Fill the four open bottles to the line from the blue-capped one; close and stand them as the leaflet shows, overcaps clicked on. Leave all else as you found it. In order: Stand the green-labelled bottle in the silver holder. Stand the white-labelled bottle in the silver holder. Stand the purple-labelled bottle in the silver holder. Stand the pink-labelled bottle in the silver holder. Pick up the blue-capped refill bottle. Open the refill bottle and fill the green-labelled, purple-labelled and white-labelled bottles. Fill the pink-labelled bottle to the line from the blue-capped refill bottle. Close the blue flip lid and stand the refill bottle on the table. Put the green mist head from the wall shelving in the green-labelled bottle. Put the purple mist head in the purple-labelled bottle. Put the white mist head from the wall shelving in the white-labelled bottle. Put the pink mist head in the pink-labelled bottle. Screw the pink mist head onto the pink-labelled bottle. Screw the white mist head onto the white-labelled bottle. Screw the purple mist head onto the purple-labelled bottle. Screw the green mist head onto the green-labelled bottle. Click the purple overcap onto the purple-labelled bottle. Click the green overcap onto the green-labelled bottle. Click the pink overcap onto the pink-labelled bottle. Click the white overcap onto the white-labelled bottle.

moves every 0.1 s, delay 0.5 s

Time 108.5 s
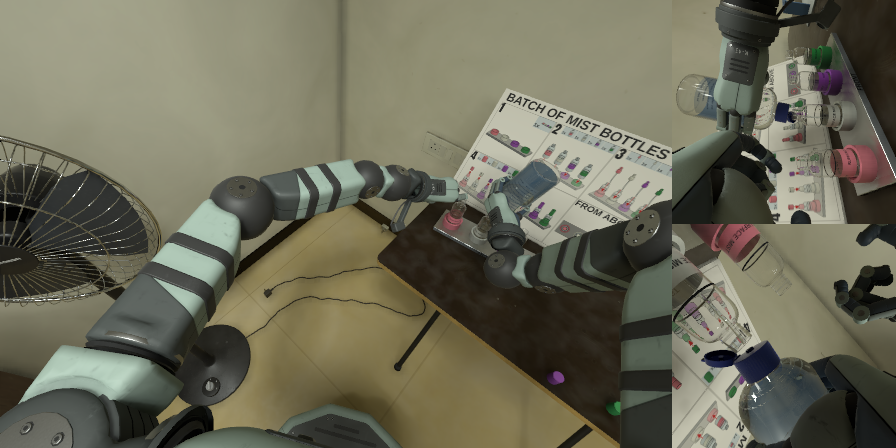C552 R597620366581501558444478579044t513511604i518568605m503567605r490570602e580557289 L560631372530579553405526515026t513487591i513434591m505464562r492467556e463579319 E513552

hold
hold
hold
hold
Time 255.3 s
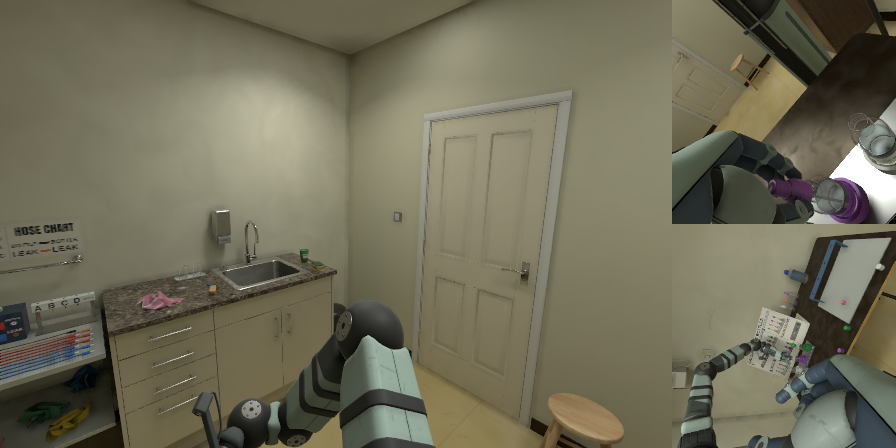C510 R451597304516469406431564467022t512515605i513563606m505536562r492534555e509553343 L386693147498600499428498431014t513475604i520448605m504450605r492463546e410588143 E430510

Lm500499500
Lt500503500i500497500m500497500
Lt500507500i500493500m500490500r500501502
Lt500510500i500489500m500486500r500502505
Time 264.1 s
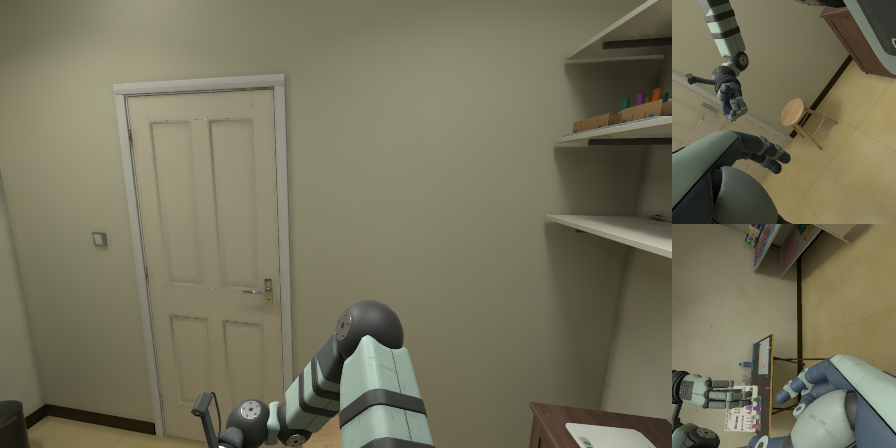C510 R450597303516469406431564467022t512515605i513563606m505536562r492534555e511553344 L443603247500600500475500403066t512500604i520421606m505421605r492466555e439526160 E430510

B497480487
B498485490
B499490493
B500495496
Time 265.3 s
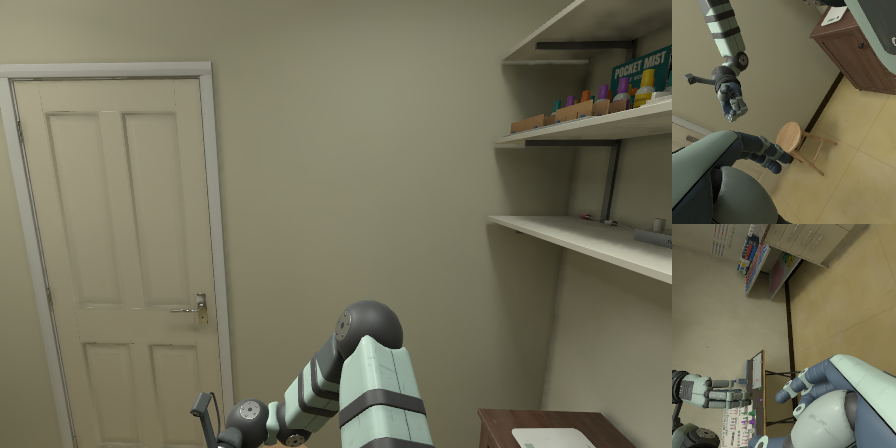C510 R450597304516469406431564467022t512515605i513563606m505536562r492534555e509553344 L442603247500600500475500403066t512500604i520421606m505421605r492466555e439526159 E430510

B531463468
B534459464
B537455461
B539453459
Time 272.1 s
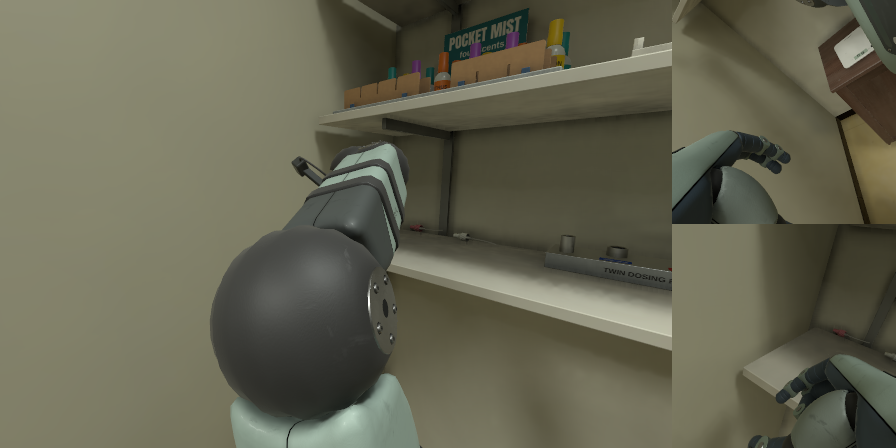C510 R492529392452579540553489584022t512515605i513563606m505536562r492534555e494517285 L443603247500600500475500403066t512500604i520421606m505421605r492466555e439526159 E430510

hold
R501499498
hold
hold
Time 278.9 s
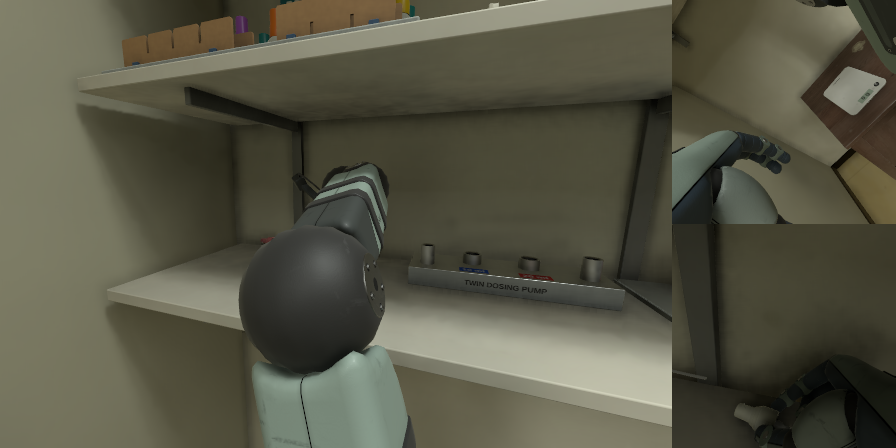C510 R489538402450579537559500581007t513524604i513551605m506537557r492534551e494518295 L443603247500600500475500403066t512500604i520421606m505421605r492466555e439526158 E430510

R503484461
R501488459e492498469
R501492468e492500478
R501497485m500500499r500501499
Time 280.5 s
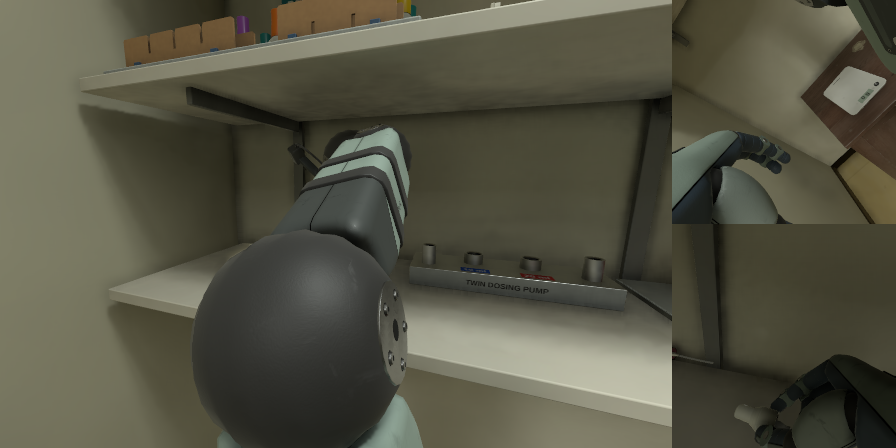C510 R491527384450579536559500581007t512524604i513551605m506538552r492536546e494516279 L443603247500600500475500403066t512500604i520421606m505421605r492466555e439526157 E430510

B496508513
B499510516
B500522532
B498534547
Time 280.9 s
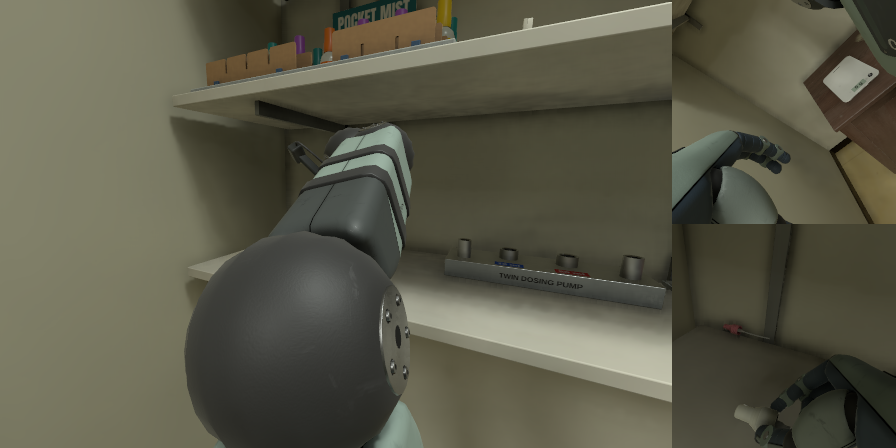C510 R491526383451579537559499581007t512524604i513551605m506538552r492536546e494516280 L443603247500600501475501403066t512500604i520421606m505421605r492466555e440527158 E430510

B497541556
B497541556
B498535547
Rt503515496 B498522530
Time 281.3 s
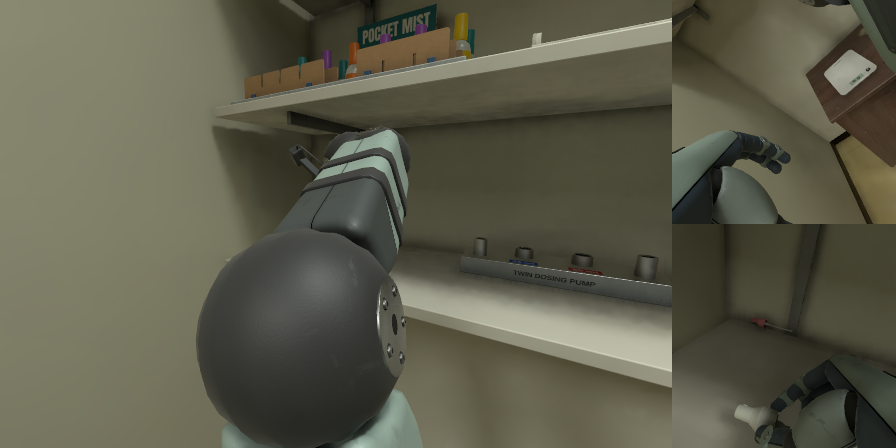C510 R491528385450579536559500581007t512524604i513551605m506538552r492536546e493516281 L442603248500600500475500403066t512500604i520421606m505421605r492466555e438526159 E430510

hold
hold
hold
hold
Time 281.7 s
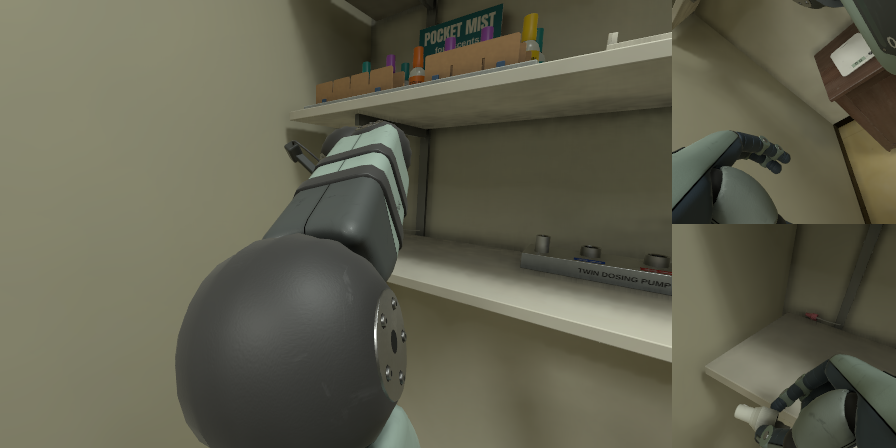C509 R490525383451579537559498581007t512524604i513551605m506538552r492536546e495516280 L443603246500600501475501403066t512500604i520421606m505421605r492466555e440527158 E430510

hold
hold
Rt500515495
hold
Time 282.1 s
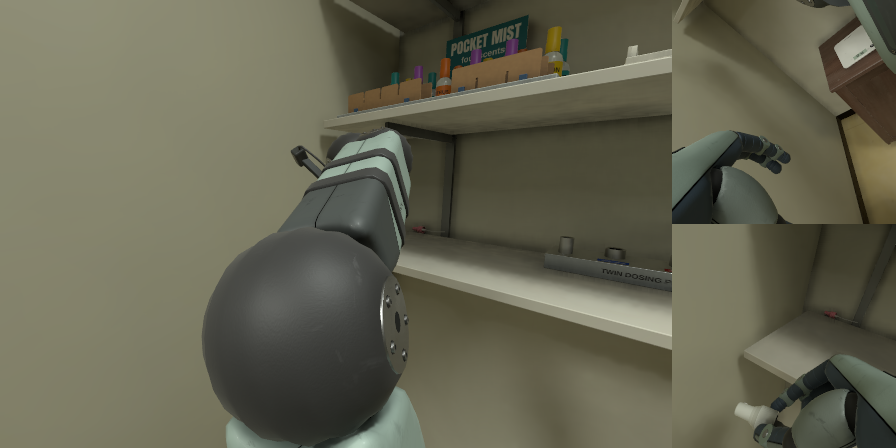C510 R491528386450579536559500581007t514525604i513551605m506538552r492536546e494516280 L443603248500600499475499403066t512500604i520421606m505421605r492466555e438526159 E430510

hold
hold
R494515501495497500500e496502509
R486531500490493499500e494502516
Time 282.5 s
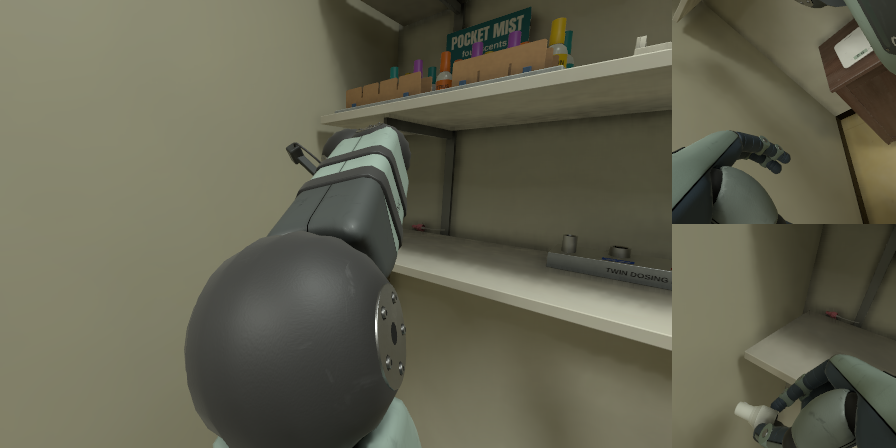C510 R490526384451579537559499581007t514525604i513551605m506538552r492536546e494516280 L443603247500600500475500403066t512500604i520421606m505421605r492466555e439527159 E430510

R480546500486490499500e496502519
R477555500483488500500e499503521
R476561497481487500500
R475562492480486501500
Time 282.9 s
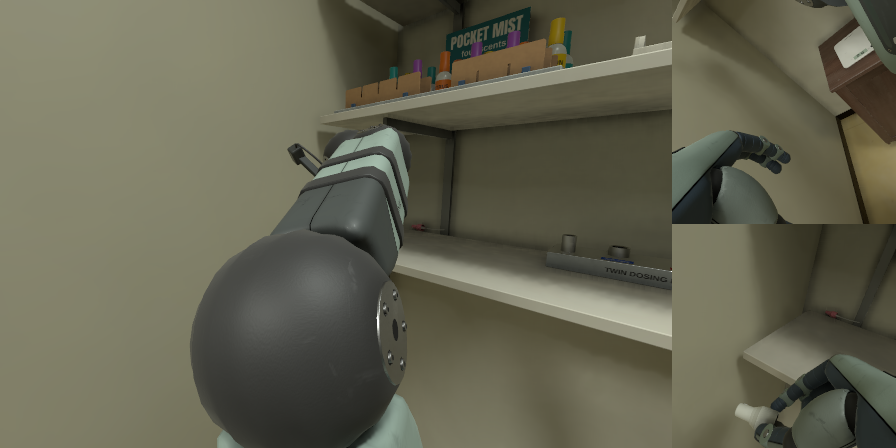C510 R491527384450579536559500581007t513525604i513551605m506538552r492536546e494516280 L443603247500600500475500403066t512500604i520421606m505421605r492466555e438526158 E430510

R475560485480485502500
R475556479481485502500
R475554473480484502500
R474553468479483503500e497510527
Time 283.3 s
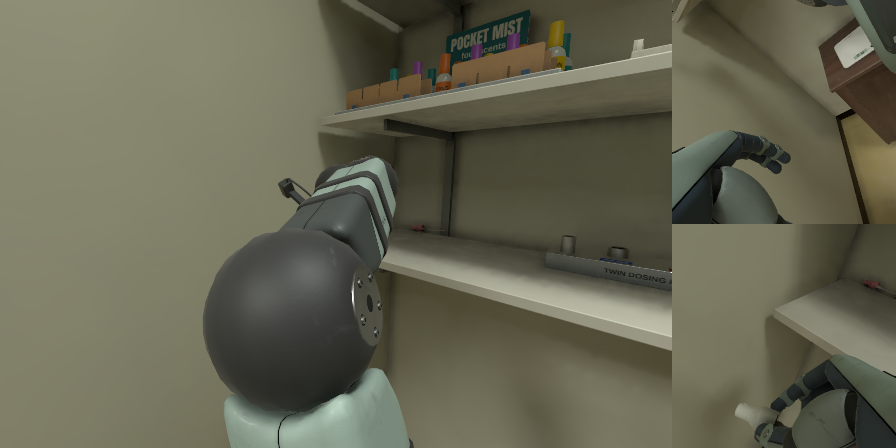C510 R483546385448584513548516586007t513525604i513551605m506538552r492536546e492517289 L443603247500600500475500403066t512500604i520421606m505421605r492466555e439526159 E430510

R476548464480483505500e497511525
R477544460480483506500e499511524
R480537457480483507500e500511523
R482531454480483507500
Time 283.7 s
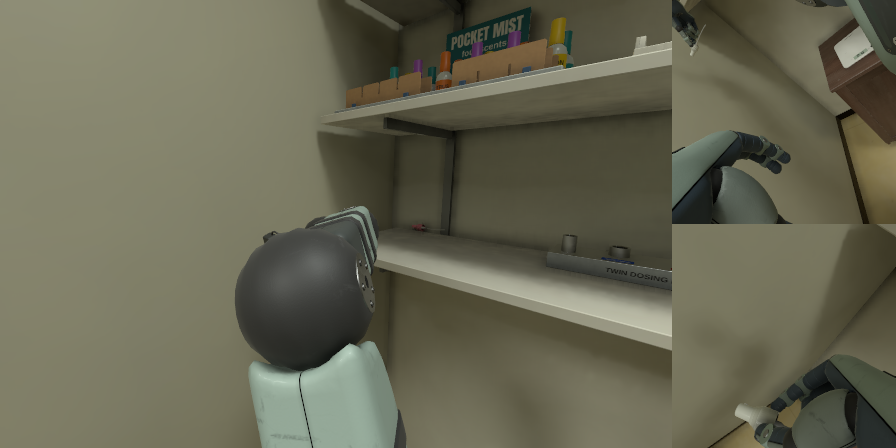C510 R472572378448582477529542586007t513525604i513551605m506538552r492536546e492519297 L443603247500600500475500403066t512500604i520421606m505421605r492466555e439526158 E430510

R482527450480483509500
R483522447479483510500
R486514446479483511500e508513522
R489508446480483512500e510512521
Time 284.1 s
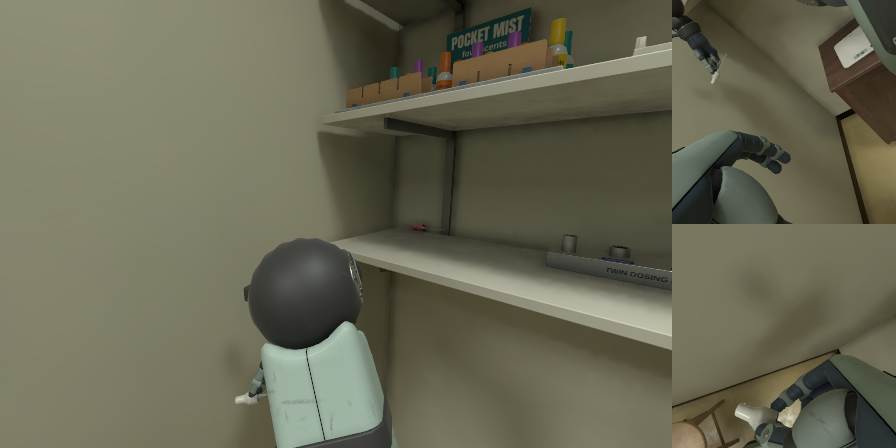C510 R461594362454566441504569573007t513525604i513551605m506538552r492536546e492524308 L443603247500600500475500403066t512500604i520421606m505421605r492466555e439526158 E430510

R491502448481484513500e513512521
R494496451481485514500e514514521
R497490452481485515500e513516520
R500486453482485516500e515517521
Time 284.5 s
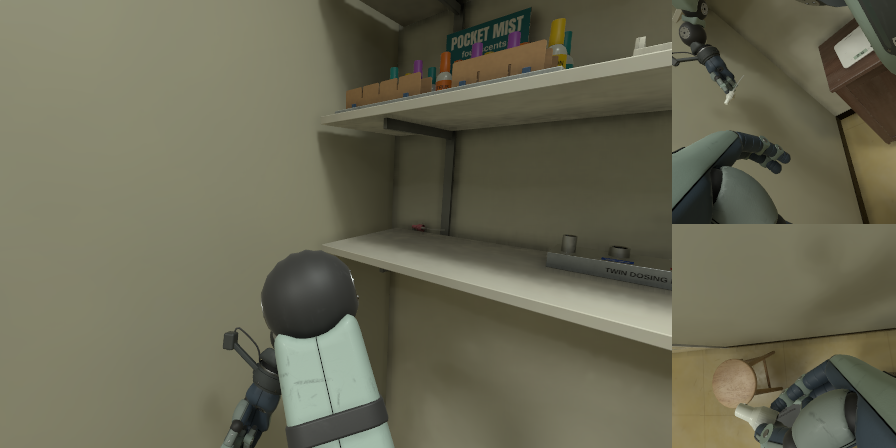C510 R453606337468534411476588542007t513525604i513551605m506538552r492536546e493530319 L443603247500600500475500403066t512500604i520421606m505421605r492466555e439526158 E430510

R502481455481486517500e517518521
R504478460482488517500e519520521
R506480469486490514500e514518516
R506485480491493510500
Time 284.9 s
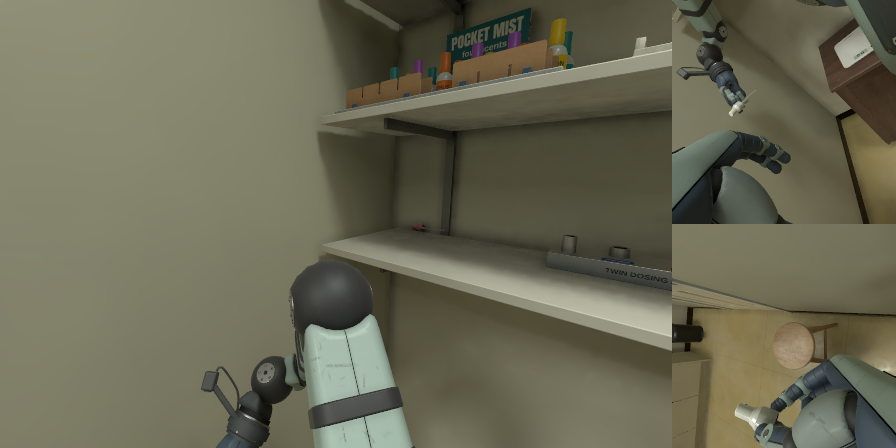C510 R450606318485505401455588512007t513525604i513551605m506538552r492536546e497534326 L443603247500600500475500403066t512500604i520421606m505421605r492466555e439526158 E430510

R503492490495497505500
R501497496
hold
hold
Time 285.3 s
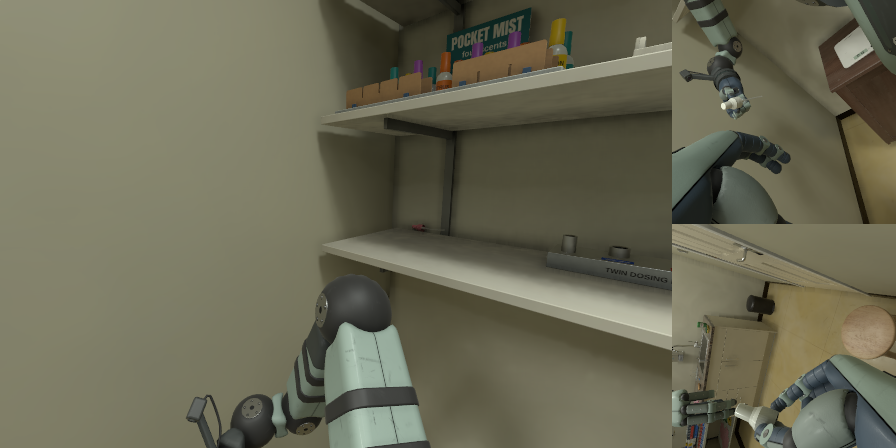C510 R451597297510474404434571474007t513525604i513551605m506538552r492536546e506543336 L443603247500600500475500403066t512500604i520421606m505421605r492466555e439526158 E430510

hold
Rt500514495i503485494
R501500498
R501501498
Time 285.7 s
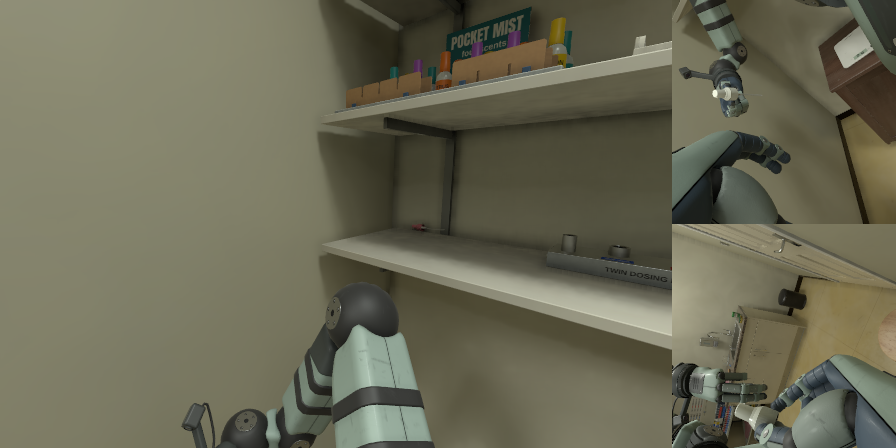C510 R452593294516469406431564467007t513525604i513551605m506538552r492536546e506544337 L443603247500600500475500403066t512500604i520421606m505421605r492466555e439526158 E430510

hold
hold
hold
L501492510503493494500e487507501
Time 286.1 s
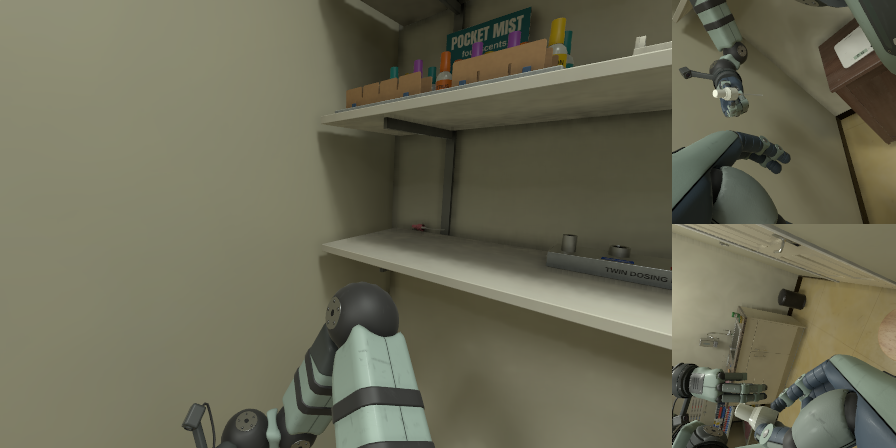C510 R452593294516469406431564467007t513525604i513551605m506538552r492536546e506544337 L443603247500600500475500403066t512500604i520421606m505421605r492466555e439526158 E430510

Rt503515495i501487495 L500483523507485487500e481510503
L499479529509481483500
L499478532510479481500
R501499499 L501477533510478480500
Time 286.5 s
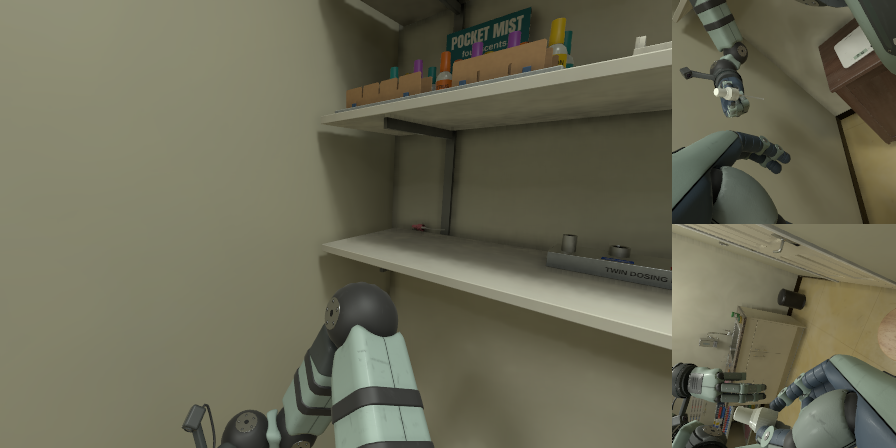C510 R452594294516469406431564467007t511525604i514551605m506538552r492536546e506544337 L443603247500600500475500403066t512500604i520421606m505421605r492466555e439526158 E430510

L502477533511478481500
L501477532511478481500
L501478532510479481500
L501479530510480482500
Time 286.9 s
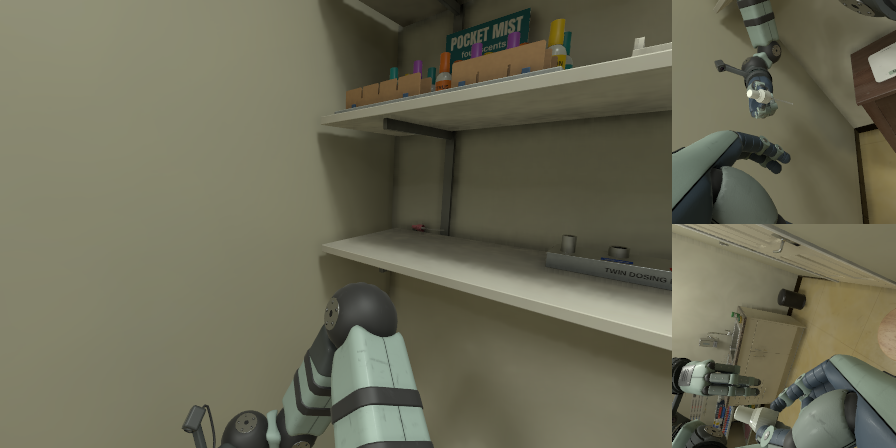C510 R452594294516469406431565467007t512525604i513551605m506538552r492536546e506545337 L443596258518598512498512401066t512500604i520421606m505421605r492466555e433530161 E430510

L502482527509482484500
L502488516506489490500
hold
hold
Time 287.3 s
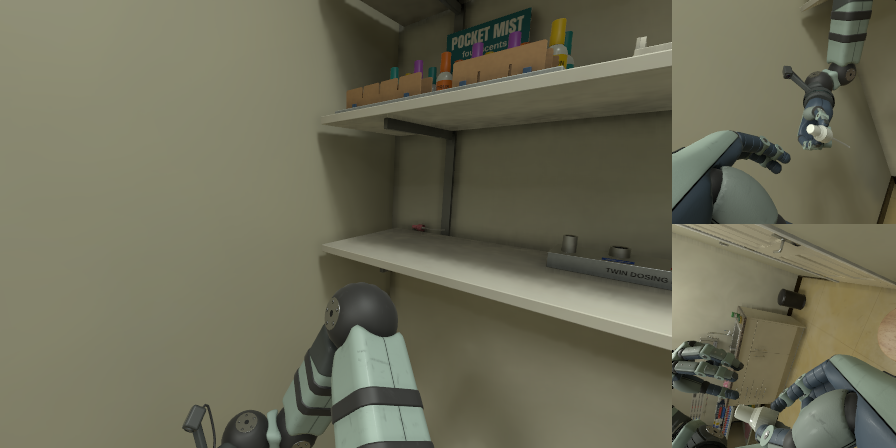C510 R452594294516469406431564467007t512525604i513551605m506538552r492536546e506544337 L444586274538586535535521409066t512500604i520421606m505421605r492466555e431530167 E430510

hold
hold
Rt503514496
L504503501499500501500t500496500i500503500m500504500
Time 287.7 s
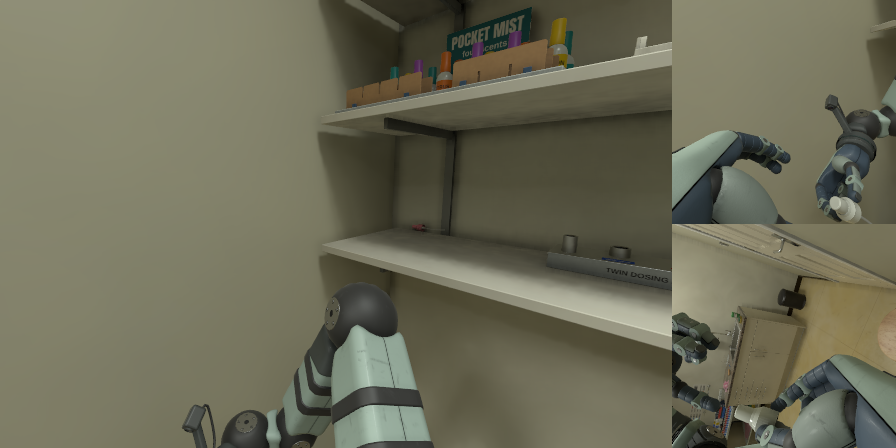C510 R452594294516469406431564467007t512525604i513551605m506538552r492536546e506544337 L444580284544574551557521420066t512500604i520421606m505421605r492466555e431528171 E430510

L508508503499501502500t500494500i500504500m500505500
L512511504499502503500i500504500m500505500
L513511505499502504500t500495500i500504500m500505500
L512511504498502504500t500495500i500504500m500505500
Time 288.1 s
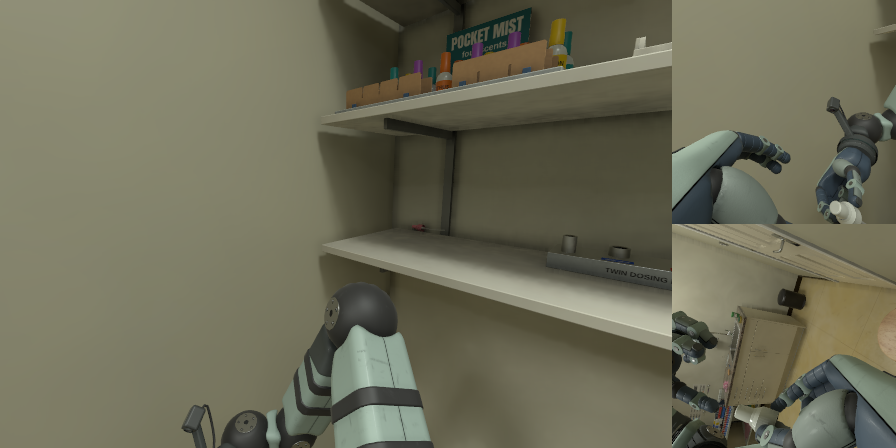C510 R452594294516469406431565467007t512525604i513551605m506538552r492536546e506544337 L444580284544574552557521421066t512500604i520421606m505421605r492466555e432528172 E430510

L511510503498502504500t500495500i500504500m500505500
L510509503499502503500t500495500i500504500m500505500
L509509504t500495500i500504500m500505500
L507509503500501501500t500496500i500505500m500505500
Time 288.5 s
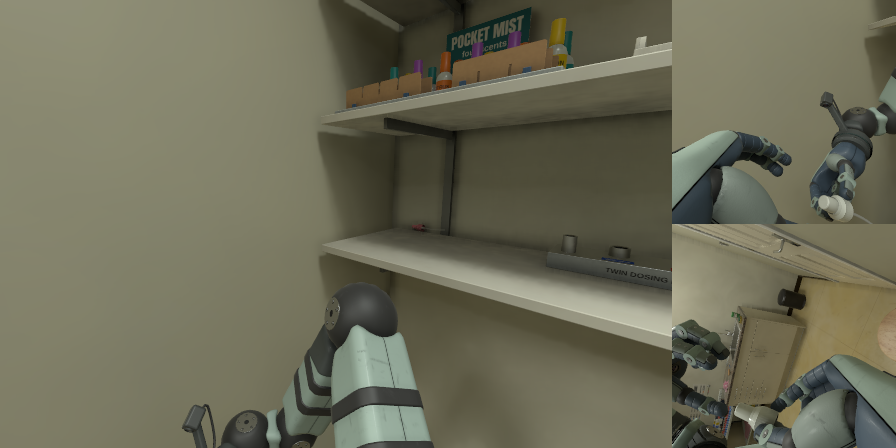C510 R452594294516469406431564467007t514525604i513551605m506538552r492536546e506544337 L447583285543575550556522420057t512495604i520425606m505426605r492466555e432528175 E430510

L505507503t500496500i500505500m500505500
L504506502t500496500i500505500m500505500
L504505502t500496500i500505500m500505500
Lt500496500i500505500m500505500
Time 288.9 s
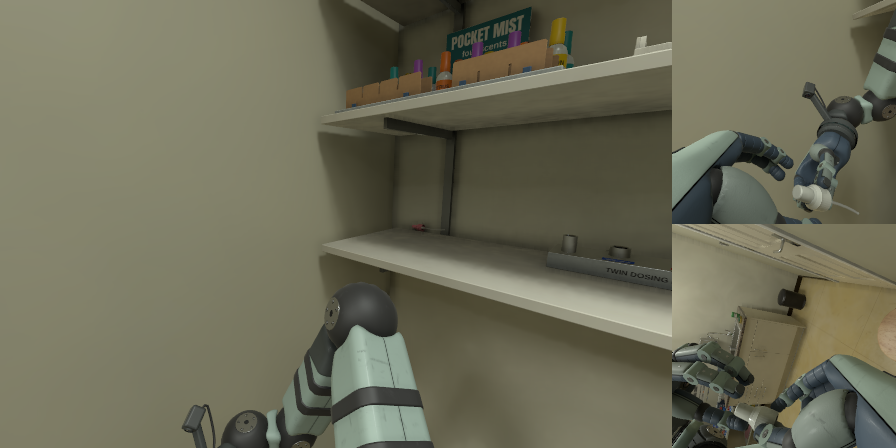C510 R452594294516469406431564467007t514525604i513551605m506538552r492536546e506544337 L452588288540579547552523417045t513489604i520430606m505432605r492466555e434527182 E430510

Lt500496500i500506500m500505500
Lt500496500i500506500m500505500
L501500498t500496500i500506500m500505500
Lt500496500i500506500m500505500
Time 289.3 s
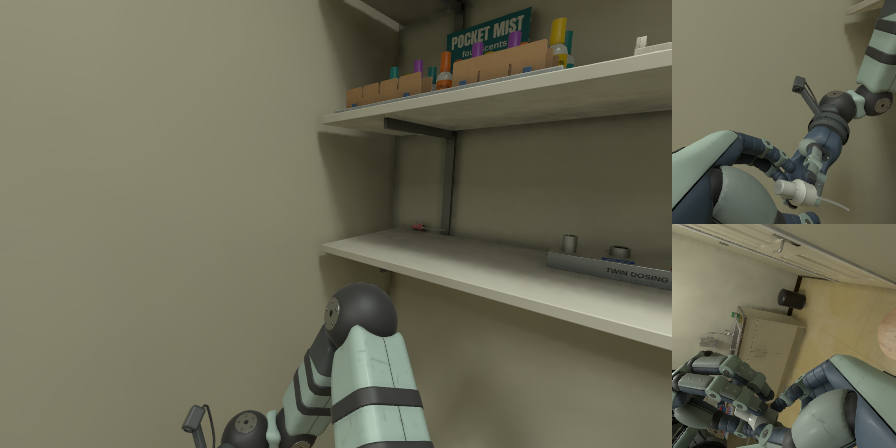C510 R452594294516469406431564467007t514525604i513551605m506538552r492536546e506544337 L454591290540579546551523417034t513484604i520436606m505439605r492466555e434527185 E430510

Rt500515495 Lt500496500m500505500
Lt500496500i500500499m501500500
Lt500499500i500503499m500501499
Lt501493498i499506498m500504498r500500499
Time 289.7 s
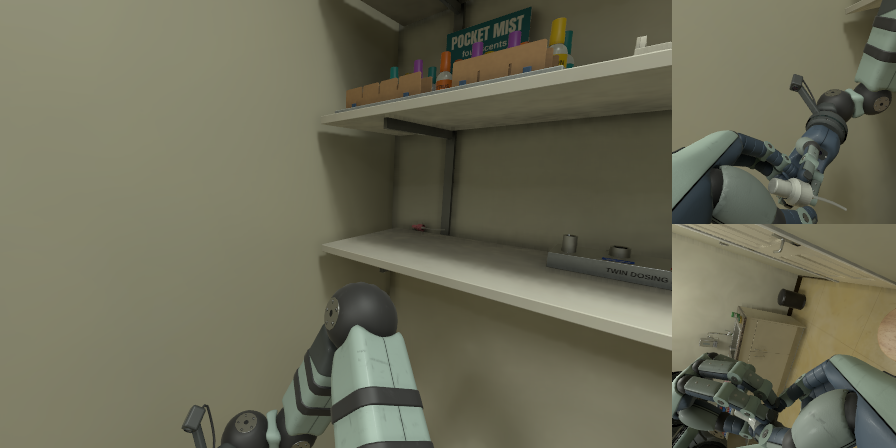C510 R452594294516469406431564467007t514525604i513551605m506538552r492536546e506544337 L454592290540579546551523417024t513480604i520442606m505444605r492466555e434527186 E430510

Lt501486496i499510498m499509497r500500497
Lt502482494i498511497m499510496
hold
Li498511496m500510496r500500498
